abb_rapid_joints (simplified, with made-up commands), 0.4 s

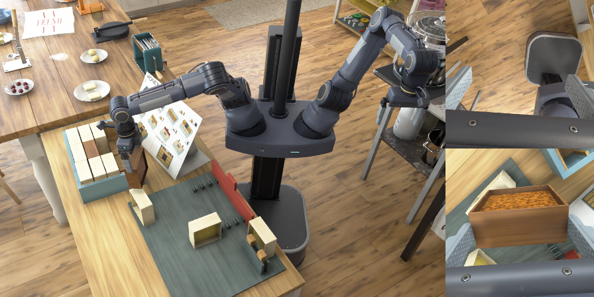R joints -2 44 -84 75 38 81 21, 385 -555 263, -3 5 -100, -100 6 3, 107. L joints 0 -1 0 84 -20 97 -2, 363 330 455, 0 0 -100, 0 -100 0, 110. Torso joints 573. Base. Camera 1408 -217 1314, -72 -1 -70, -4 100 2
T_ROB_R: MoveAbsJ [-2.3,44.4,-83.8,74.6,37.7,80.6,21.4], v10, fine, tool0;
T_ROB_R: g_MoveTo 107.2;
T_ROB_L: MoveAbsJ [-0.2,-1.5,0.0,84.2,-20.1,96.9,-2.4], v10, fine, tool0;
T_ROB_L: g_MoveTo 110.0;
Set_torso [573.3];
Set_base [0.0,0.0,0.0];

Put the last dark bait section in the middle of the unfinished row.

T_ROB_R: MoveAbsJ [13.8,40.2,-77.3,70.0,34.3,80.9,1.1], v300, fine, tool0;
T_ROB_R: g_MoveTo 98.0;
Set_base [0.1,0.0,0.0];
